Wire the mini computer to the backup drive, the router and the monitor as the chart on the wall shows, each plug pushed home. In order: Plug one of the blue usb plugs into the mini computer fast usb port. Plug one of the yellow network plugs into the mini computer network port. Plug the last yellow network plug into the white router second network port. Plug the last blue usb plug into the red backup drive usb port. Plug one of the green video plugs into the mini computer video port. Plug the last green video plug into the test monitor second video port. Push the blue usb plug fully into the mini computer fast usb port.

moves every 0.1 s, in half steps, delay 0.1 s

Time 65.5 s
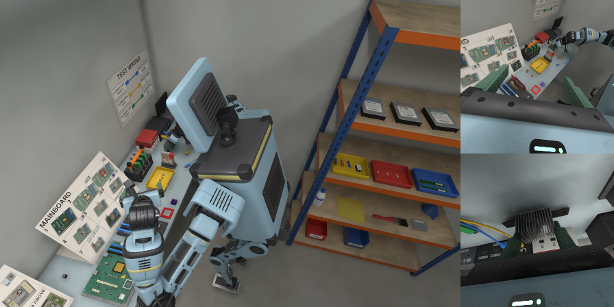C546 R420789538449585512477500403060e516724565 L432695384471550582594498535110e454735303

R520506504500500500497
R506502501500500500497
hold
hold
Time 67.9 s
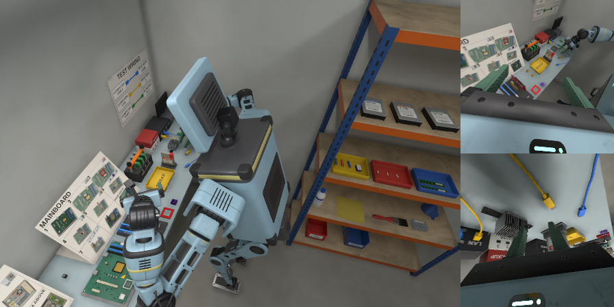C546 R443782530463585462572500431038e536716570 L433694384471550582594498535110e454735303

R532506488500452500497e494502499
R529506489500460500500e494506499
R521502492502470500500
R511504495502482500500
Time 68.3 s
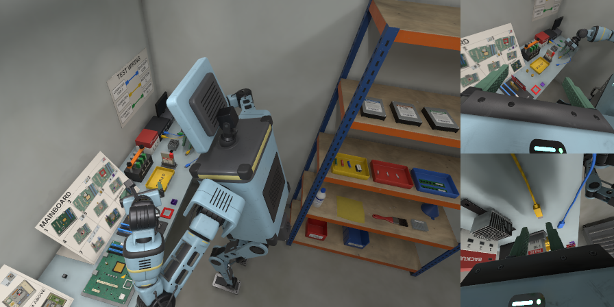C546 R450784527478585452591500458035e535716570 L433695384471550582594498535110e454735303

R502500498
hold
hold
R504516496500498500500
R507532495500496500500
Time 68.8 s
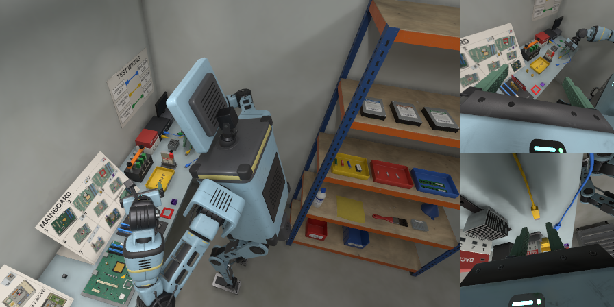C546 R450784527480585451593500462035e535716570 L433694384471550582594498535110e454735302

R505540495
R502540496500498500500
R502534496
R498524498
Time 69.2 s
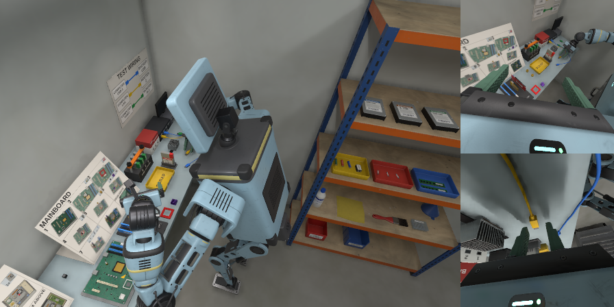C546 R452791526482585450594500465035e533719569 L433694384471550582594498535110e454735303

R498514500
hold
R500502500500500500465
hold
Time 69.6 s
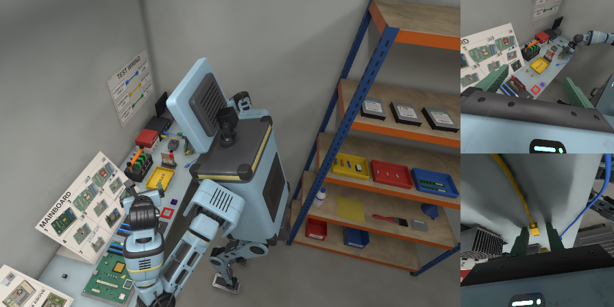C546 R451795525482585450594500465035e532720569 L433694384471550582594498535110e454735302

hold
hold
hold
hold
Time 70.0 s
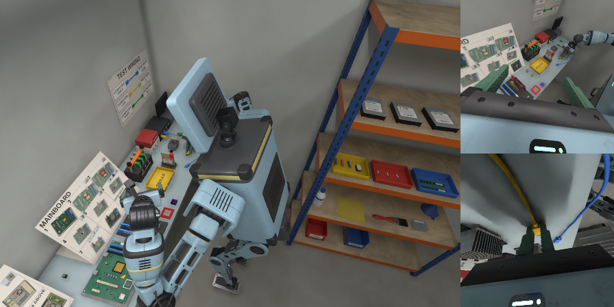C546 R452795525482585450594499465014e532721569 L433694384471550582594498535110e454735303

R500472500
R496446500500502500500
R482434496500516500500
R469444490498534500500
R455464489498546500500e492484501
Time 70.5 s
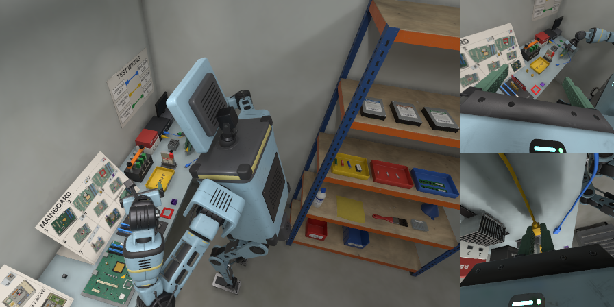C546 R450786525479585451592500460014e534718570 L433694384471550582594498535110e454735302

R447490490500552498500
R445500491500556500500
R446504496498558500500
R447504502498558500500
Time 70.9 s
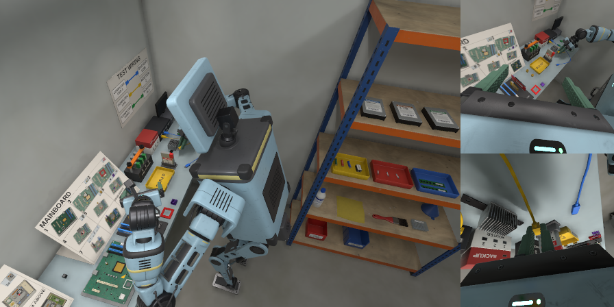C546 R439781523463585463571500429014e530716569 L433695384471550582594498535110e454735303

R449504504500556498500
R449506508500558498500
R448506514500558500500
R450506518500558500500
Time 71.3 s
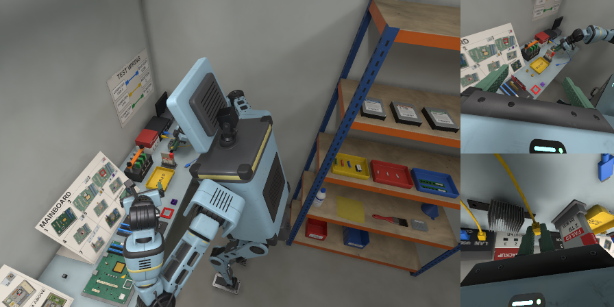C546 R427782524451585482535500406014e522718568 L433694384471550582594498535110e454735303

R451506520500558500500e450512482
R453508523500556500500
R455510523500550500500
R464520516500532500500
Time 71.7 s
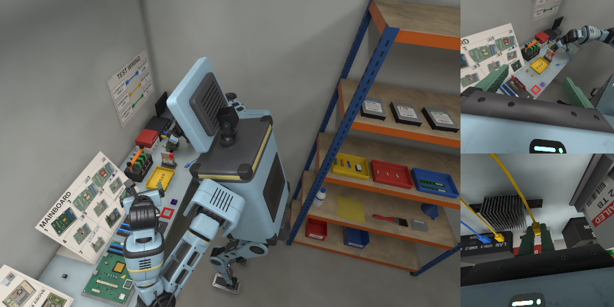C546 R417784528447585504493500400014e512721564 L433694384471550582594498535110e454735303

R473524511500514500500
R483526508
R487522505500502500500
R494514501
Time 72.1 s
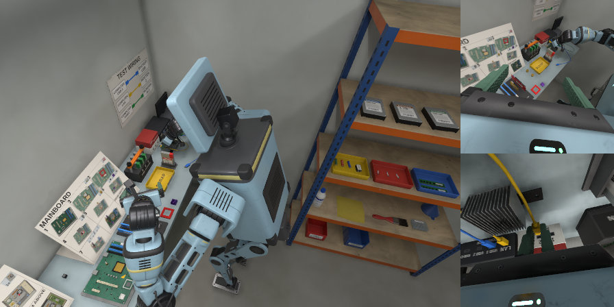C546 R410788531449585512478500403014e505725561 L433695384471550582594498535110e454735303

hold
R500500500
hold
hold
R491496505498500502500
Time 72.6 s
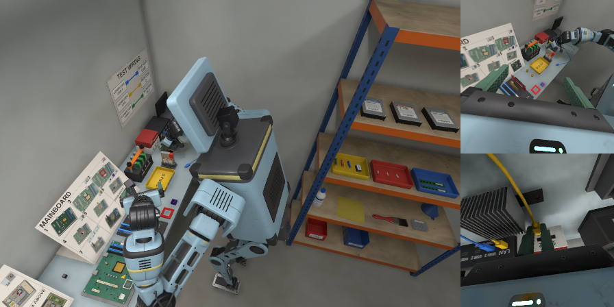C546 R409790531449585512477500403014e505726560 L433694384471550582594498535110e454735303

R483492508498500504500
R481494508
R481498506
R479498506
